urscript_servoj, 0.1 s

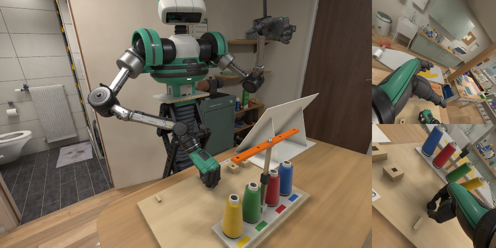R joints 21 52 -51 103 28 -46 36, 446 -197 32, -1 0 -100, 96 27 0, 12, tips 15 27 124, 15 63 125, 6 44 68, -10 40 60, -21 40 55. L joints 41 26 -17 127 49 -73 91, 468 25 531, 16 -94 -29, -98 -18 4, 96, tips 15 12 123, 21 -106 124, 4 -106 125, -13 -107 122, -28 -104 102. Torso joints 428. Base. Camera 842 -545 464, -78 51 -36, 56 83 -5
servoj([0.3635, 0.8995, -0.8891, 1.8049, 0.4852, -0.8078, 0.6311]) # right
rq_move(223) # right
set_thumb([0.015, 0.027, 0.124]) # right
set_index([0.015, 0.063, 0.125]) # right
set_middle([0.006, 0.044, 0.068]) # right
set_ring([-0.010, 0.040, 0.060]) # right
set_little([-0.021, 0.040, 0.055]) # right
servoj([0.7187, 0.4505, -0.2903, 2.2097, 0.8633, -1.2655, 1.5849]) # left
rq_move(0) # left
set_thumb([0.015, 0.012, 0.123]) # left
set_index([0.021, -0.106, 0.124]) # left
set_middle([0.004, -0.106, 0.125]) # left
set_ring([-0.013, -0.107, 0.122]) # left
set_little([-0.028, -0.104, 0.102]) # left
set_torso([0.428])
set_base([0.000, 0.000, 0.0000])

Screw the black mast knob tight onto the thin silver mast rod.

servoj([0.3970, 0.9225, -0.8772, 1.8574, 0.5372, -0.8574, 0.6069]) # right
rq_move(255) # right
set_thumb([0.016, 0.041, 0.120]) # right
set_index([0.017, 0.049, 0.121]) # right
set_middle([0.006, 0.044, 0.065]) # right
set_ring([-0.010, 0.041, 0.057]) # right
set_little([-0.021, 0.039, 0.054]) # right
